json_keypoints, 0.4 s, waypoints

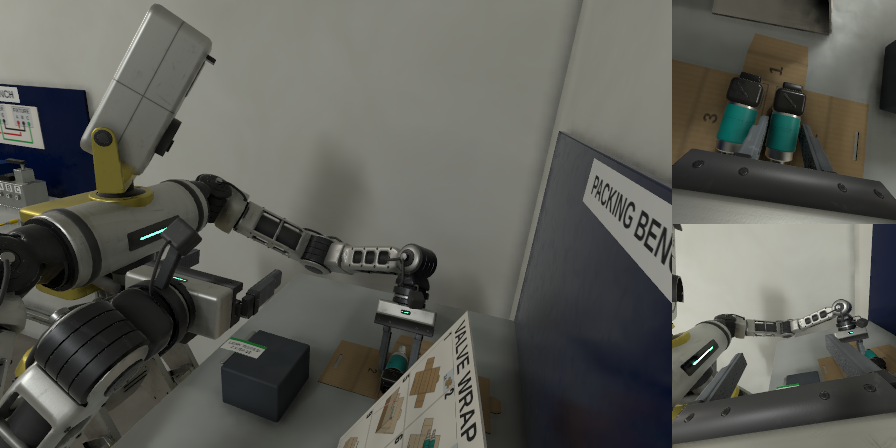R 353 -112 1152, -9 99 -10, 99 9 -7, 110. L 543 126 884, 1 -50 -87, -100 -2 0, 43. Base. Camera 637 -495 1382, -33 88 -33, 93 37 5
{"right": {"points": [364.0, -230.9, 1164.5, 288.2, -117.8, 1156.5, 417.4, -106.5, 1147.7]}, "left": {"points": [542.6, 185.4, 987.8, 511.7, 125.0, 883.9, 575.0, 126.3, 883.6]}, "base": [0.0, 0.0, 0.000]}

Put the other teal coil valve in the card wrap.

{"left": {"points": [543.9, 206.4, 1023.4, 513.1, 146.0, 919.4, 576.4, 147.2, 919.2]}, "base": [-0.2, -0.1, 0.000]}
